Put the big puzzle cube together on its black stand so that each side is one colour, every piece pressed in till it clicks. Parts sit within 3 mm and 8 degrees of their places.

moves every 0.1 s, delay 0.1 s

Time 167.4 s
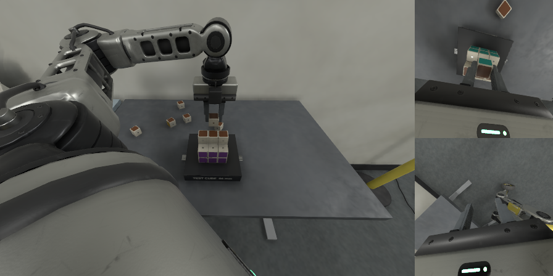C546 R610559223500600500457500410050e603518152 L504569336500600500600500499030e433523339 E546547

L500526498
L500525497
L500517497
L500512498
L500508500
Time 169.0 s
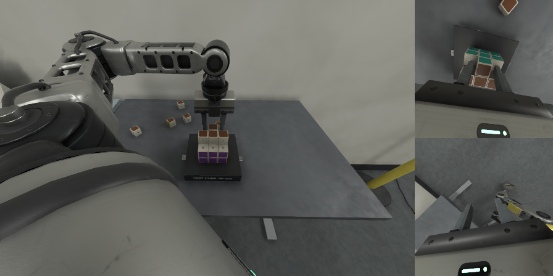C546 R610559223500600500457500410050e603518152 L504577335500600500600500498044e432526339 E546547

L509489535500513500506
L512502548500518501500
L514512554500520500500e520500507
L514526553500520500500e521503507
L512537547501519500500e522508507
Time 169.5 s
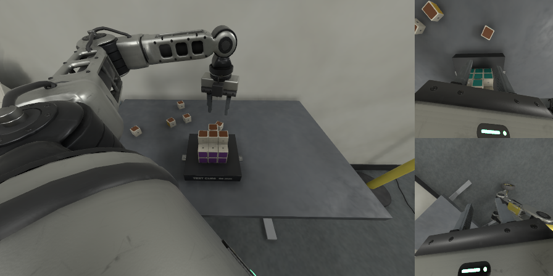C546 R610559223500600500457500410050e603518152 L509575354500600499597500474050e439525341 E546547

L508542532501516500500e516511504
L504540518501511500500
L501531508501506500500
L500520502
L500509500
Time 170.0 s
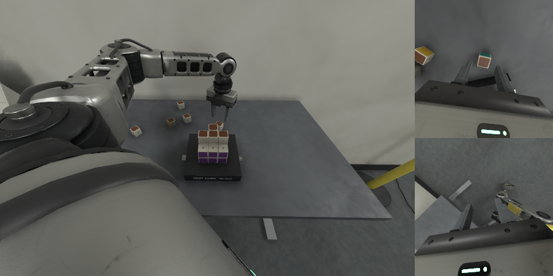C546 R610559223500600500457500410050e603518152 L513594369499600500587500451050e447530343 E546547

hold
hold
L500511499
L500521499500499499500
L500518500
